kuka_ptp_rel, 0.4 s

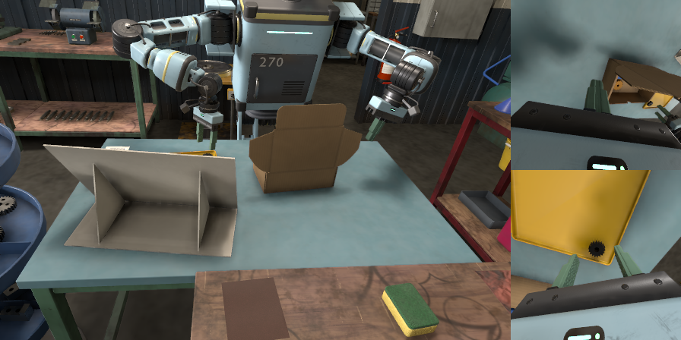R joints 105 71 -116 136 63 -75 128, 314 -319 74, 6 -9 -99, -84 -54 0, 65. L joints 90 47 -71 98 90 -83 53, 505 198 176, 1 -31 -95, 6 -95 31, 0. Torso joints 471. Base. Camera 1365 -362 627, -83 18 -53, 18 98 6

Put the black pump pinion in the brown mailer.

R: PTP_REL {A1 -3.74, A2 -1.90, A3 -0.88, A4 -2.35, A5 -3.66, A6 2.58, A7 1.45}
R: GRIP(51.4)
L: PTP_REL {A1 -0.01, A2 -0.04, A3 0.00, A4 -0.16, A5 0.03, A6 0.00, A7 -0.12}
